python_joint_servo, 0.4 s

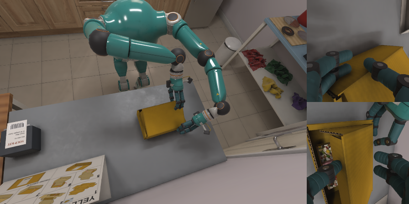R joints 151 35 -97 85 -91 75 -97, 600 61 157, 57 -1 -82, 82 -1 57, 46, tips 0 -31 146, 12 31 146, -12 31 147. L joints 118 45 -82 37 -36 71 -86, 724 73 68, 10 -75 -66, -14 -66 73, 16, tips 0 17 145, 12 -16 147, -12 -17 147. Torso joints 348. Base. Camera 810 -226 798, -35 26 -90, 31 94 15
right.servo_j([2.627, 0.607, -1.685, 1.480, -1.589, 1.318, -1.688])
right.gripper.move(0.046)
right.move_thumb(0.000, -0.031, 0.146)
right.move_index(0.012, 0.031, 0.146)
right.move_middle(-0.012, 0.031, 0.147)
left.servo_j([2.053, 0.788, -1.424, 0.653, -0.636, 1.234, -1.494])
left.gripper.move(0.016)
left.move_thumb(0.000, 0.017, 0.145)
left.move_index(0.012, -0.016, 0.147)
left.move_middle(-0.012, -0.017, 0.147)
torso.move(0.348)
base.move(0.000, 0.000, 0.000)

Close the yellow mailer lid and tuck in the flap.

right.servo_j([2.573, 0.590, -1.660, 1.407, -1.499, 1.341, -1.763])
right.gripper.move(0.043)
right.move_thumb(0.000, -0.029, 0.146)
left.servo_j([2.053, 0.796, -1.427, 0.674, -0.636, 1.225, -1.476])
left.gripper.move(0.015)
left.move_middle(-0.012, -0.013, 0.146)
